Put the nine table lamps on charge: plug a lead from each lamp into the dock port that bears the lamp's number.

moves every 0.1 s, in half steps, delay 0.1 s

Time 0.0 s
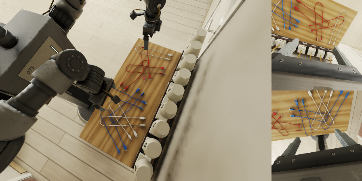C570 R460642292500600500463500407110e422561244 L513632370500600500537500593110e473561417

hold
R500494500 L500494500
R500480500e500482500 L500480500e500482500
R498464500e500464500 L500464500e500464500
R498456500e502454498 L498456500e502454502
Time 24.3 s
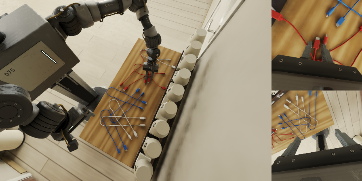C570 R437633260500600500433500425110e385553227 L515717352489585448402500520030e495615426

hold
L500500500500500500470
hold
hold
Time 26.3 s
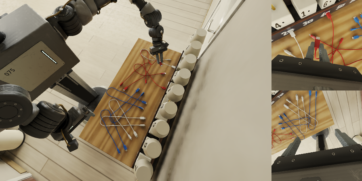C570 R437633260500600500433500425110e385553227 L538696378524582448409499458016e479608447

L590510600496440496500
L590524588496440496500
L587538575498440496500
L581558550498446496500
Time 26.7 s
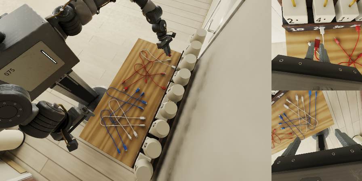C570 R437633260500600500433500425110e385553227 L556699397545580460434499425016e477608449

L571568529498456496500
L553568509500472496500
L532552497
L515532493
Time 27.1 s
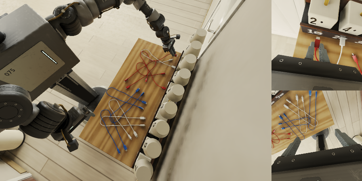C570 R437633260500600500433500425110e385553227 L569711403555579472455500410016e485613440

L505512494500500500500
hold
L498498500
hold
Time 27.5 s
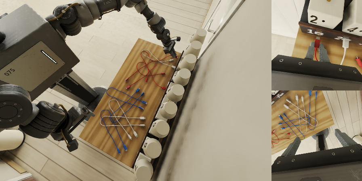C570 R437633260500600500433500425110e385553227 L570714402555579473456500410016e488615436

L502498498
L507498495
L511498493
L513500493
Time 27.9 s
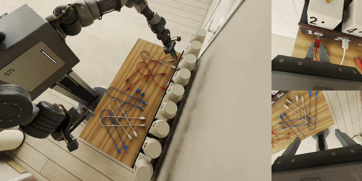C570 R437633260500600500433500425110e385553227 L571713402555579473456500410016e488615436

L511500495
L504500496
hold
hold
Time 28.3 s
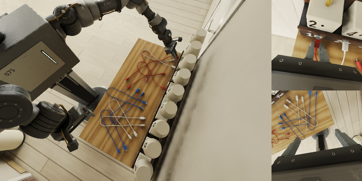C570 R437633260500600500433500425110e385553227 L572713401555579473456500410016e489616434

hold
hold
L502500498
L504500498
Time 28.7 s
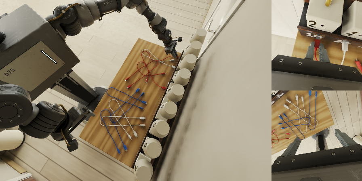C570 R437633260500600500433500425110e385553227 L572713401555579473456500410016e489616434

L506500497
L506498497
L506498497
hold
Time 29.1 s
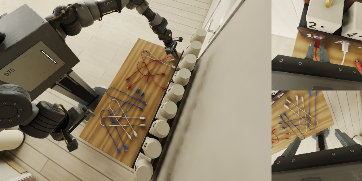C570 R437633260500600500433500425110e385553227 L573713401555579473456500410016e490616433

L504500496
L506500497
hold
L505498494
L505500494
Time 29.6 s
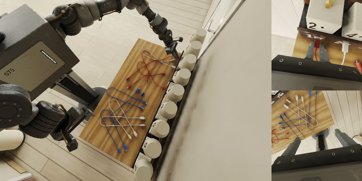C570 R437633260500600500433500425110e385553227 L573713401555579473456500410016e490616433

L506500497
L508500497498500498500
hold
L508500497
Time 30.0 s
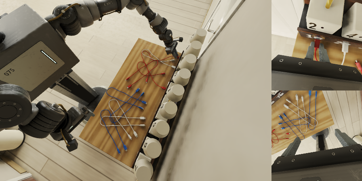C570 R436633260500600500433500425110e385553227 L574713401555579473456500410016e490616433

L509500495
L511500495
L511500493
L511500493500500500500
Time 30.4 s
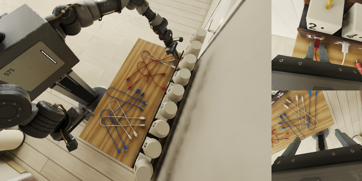C570 R436633260500600500433500425110e385553227 L574713401555579473456500410016e490616433

L511500493
L511500491
L511500493500500500500
L509500493
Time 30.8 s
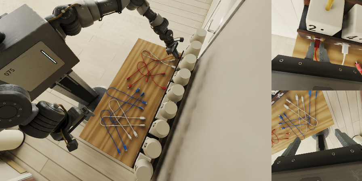C570 R437633260500600500433500425110e385553227 L575713400554580473456500410016e491617432

L511500493500502500500
L511500491500502500500
hold
L513502491500500500500
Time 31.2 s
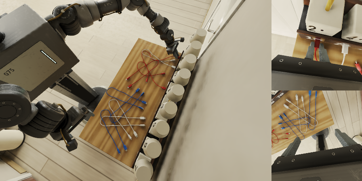C570 R436633260500600500433500425110e385553227 L575713400553581473455500411016e491617431

hold
L515502491500500500500
L502504498500500500500
hold
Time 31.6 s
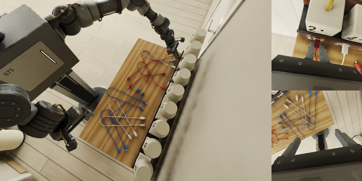C570 R436633260500600500433500425110e385553227 L575713400551582474455500410016e492617430

hold
hold
L504502496
hold
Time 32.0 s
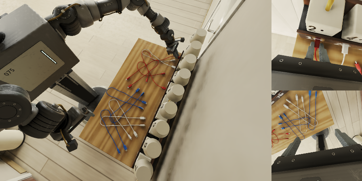C570 R436633260500600500433500425110e385553227 L575713400552581474456500410016e492616431

L506502497
L508502497
R502500500
L509504495
hold
L504504496500500500515
L504504498500500500511
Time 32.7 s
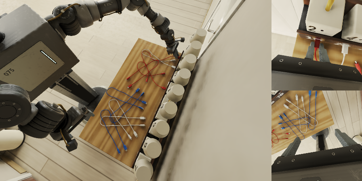C570 R436633260500600500433500425110e385553227 L575713400552582474455499410016e492617431

hold
hold
L496496502
L487484507
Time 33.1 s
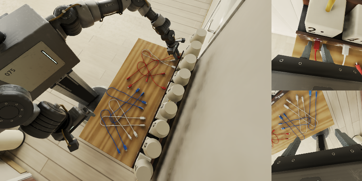C570 R437633260500600500433500425110e385553227 L576714400551582474455499411031e492617430

L479470510
L466448515500492498500
L452430515498482498500
L449434505498468498500
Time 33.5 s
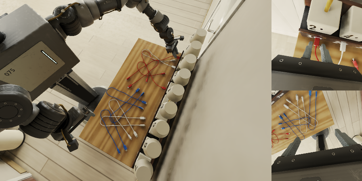C570 R437633260500600500433500425110e385553227 L572709402552581475457500410027e488613436

L455452489498454496500
R498500498 L471480471499448494500
L482504462501446494497
L490522463501448494497
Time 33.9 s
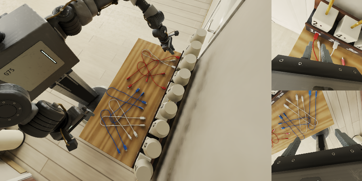C570 R436633260500600500433500425110e385553227 L563699401560579490484500401027e482609443

L491532471501450494500
L492538483500462496500
L493538491500478498500
L494528499502490500500
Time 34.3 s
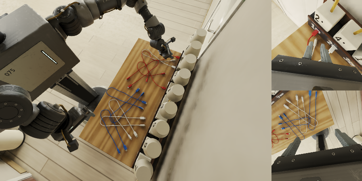C570 R437633260500600500433500425110e385553227 L561704395563577509515500401024e490613433

hold
L500502500
hold
hold
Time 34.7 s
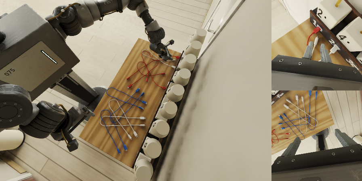C570 R437633260500600500433500425110e385553227 L561708395563577513520500402024e492614430

L510510505500508498500
L519524510498514498500
L523536510498512498500
L524538504e512514477
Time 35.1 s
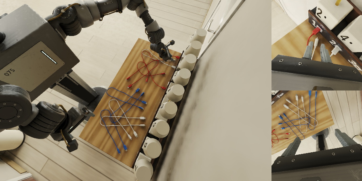C570 R437633260500600500433500425110e385553227 L563711396564576509514500401024e492615431

L516536502500502500500
L512528499
L504518500
L502510498
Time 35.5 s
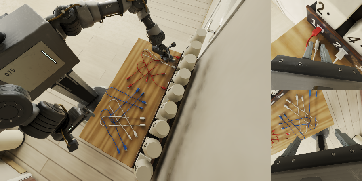C570 R437633260500600500433500425110e385553227 L566717396564577508513500401024e494618427

hold
hold
hold
L500500500500500500476
hold
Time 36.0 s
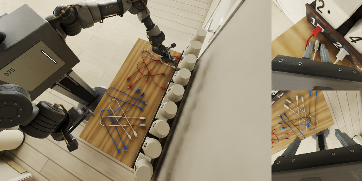C570 R437633260500600500433500425110e385553227 L567718396564576508513500401024e494619426

hold
hold
hold
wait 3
L494498499
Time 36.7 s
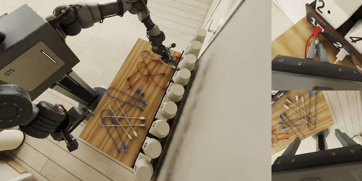C570 R437633260500600500433500425110e385553227 L567718396564576508513500401011e494619426

L490496499
L484494498
L482490498
L486474499500502500500
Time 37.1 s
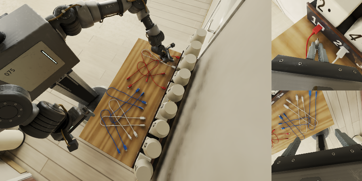C570 R437633260500600500433500425110e385553227 L564718396564576508513500401011e494618427

L496452502500504500500
L501430508500520500500
L500422516500536500500
L501434530500548500500
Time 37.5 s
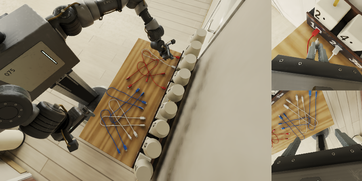C570 R437633260500600500433500425110e385553227 L564708397564576503504500400011e490614433

L506454537500556500500
L519478530500558498500
L533492515498554498500
L541504496500536500500
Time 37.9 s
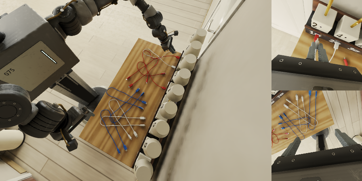C570 R436633260500600500433500425110e385553227 L566700403561576480468500405011e481609445

L542508486500520500500
L528506485
hold
hold
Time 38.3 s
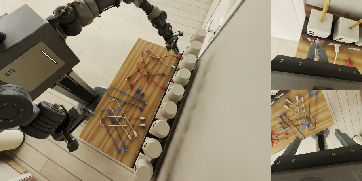C570 R437633260500600500433500425110e385553227 L573701401558576471456500410011e484611441

L498498502
hold
hold
hold
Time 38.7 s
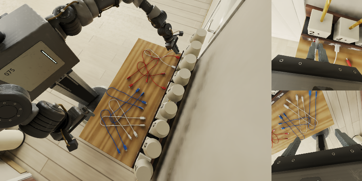C570 R437633260500600500433500425110e385553227 L572701401558576472456500410011e485611441

hold
hold
hold
hold
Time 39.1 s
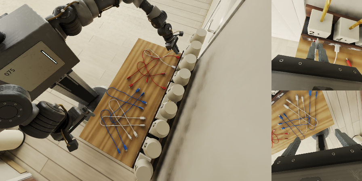C570 R437633260500600500433500425110e385553227 L572701401558576472456500410011e485611441

L502498498
L506498497
L510498497
L510500497
L510500497
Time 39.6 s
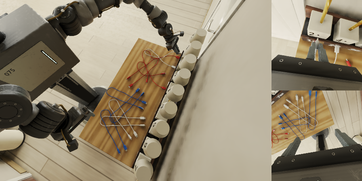C570 R437633260500600500433500425110e385553227 L574701400558576471456500410011e485611440

L509500495
L509498495
L509498495
L511498495
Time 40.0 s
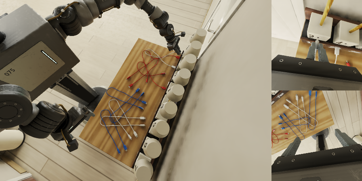C570 R437633260500600500433500425110e385553227 L576701400558576472456500410011e487612438

L511500495
L511500495500500500500
L513500493
L515500493
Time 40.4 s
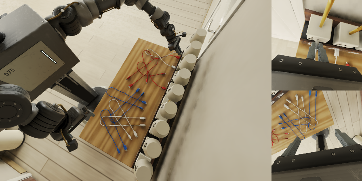C570 R436633260500600500433500425110e385553227 L577701399558577472456500410011e488612437

L517500492
hold
L513500495
hold
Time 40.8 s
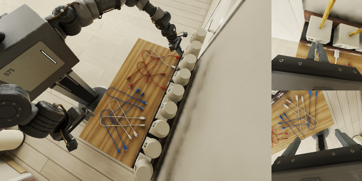C570 R436633260500600500433500425110e385553227 L578701398557577472456500410011e489613436

hold
hold
L513498493
L515498491
hold
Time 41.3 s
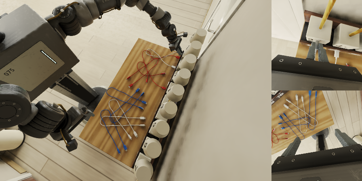C570 R436633260500600500433500425110e385553227 L578701398557577472456500410011e489613435

hold
L508498497
L500498500498500498515
L500498500498500498511
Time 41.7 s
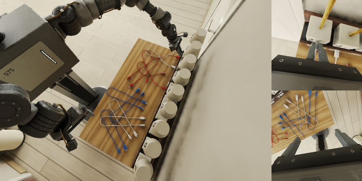C570 R436633260500600500433500425110e385553227 L578701398557577472456500410011e489613435

L500498500
hold
L494496503
R500500502 L483484508500498500500
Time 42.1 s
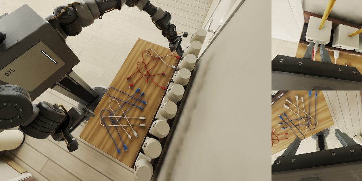C570 R437633260500600500433500426110e384553227 L579701398557577471456500410022e489613436

L471468509500496500500
L448454499500486500500
L426450480500476500503
R496498498 L413460451500468500500
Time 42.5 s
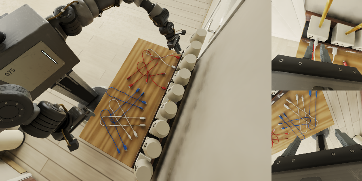C570 R437633260500600500433500425110e385553228 L573696399559577474459500409022e484610442

L413478427500464500500
L419498409500464500500
L423512404500464500500
L426524402502462502500e578514405
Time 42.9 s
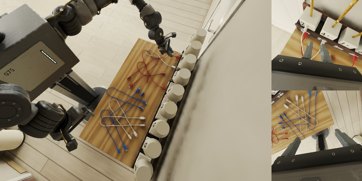C570 R436633260500600500433500425110e385553227 L556690387563576488481500402025e482608444

L427534406502460502500e592516367
L438546417500462498500e586522346
L450560437500464498500
L468564463502474500500
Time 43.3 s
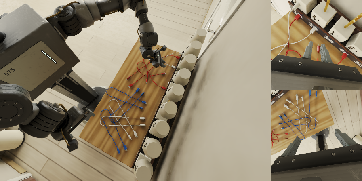C570 R437633260500600500433500425110e385553227 L542696369564577504507499400025e497612422

R500500502 L484556482
L494534497
hold
hold
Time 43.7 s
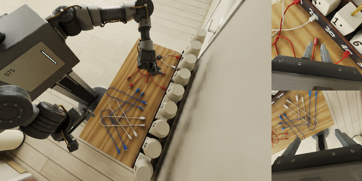C570 R437633260500600500433500425110e385553227 L538707364563576512518500402025e503618407

hold
L498500498
hold
L502504502
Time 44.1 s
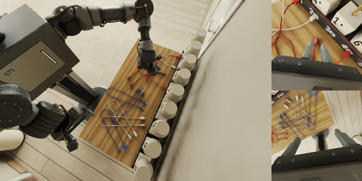C570 R437633260500600500433500425110e385553227 L538707364563577512518500402025e503618407

L518514504
L533528507498502500500
L533538507
L523542506
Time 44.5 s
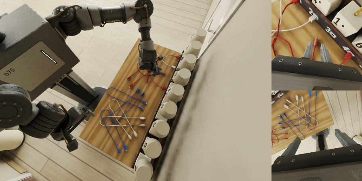C570 R437633260500600500433500425110e385553227 L541710365563577511518500402025e502619408

L512536501500502500500
L504526500
L500516498
L500510500
